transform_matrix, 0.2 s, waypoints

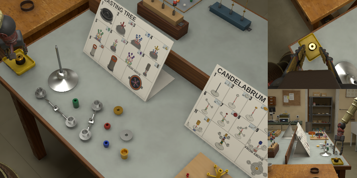R 500 104 95, 14 36 -92, 94 -34 0, 54. Camera 200 -1184 1382, 37 50 -78, 81 -58 1
matrix: 0.312 0.940 0.136 0.500 0.867 -0.340 0.364 0.104 0.389 0.005 -0.921 0.095; gripper: 0.054

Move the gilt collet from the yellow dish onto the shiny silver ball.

matrix: 0.322 0.936 0.143 0.501 0.863 -0.352 0.362 0.110 0.389 0.007 -0.921 0.079
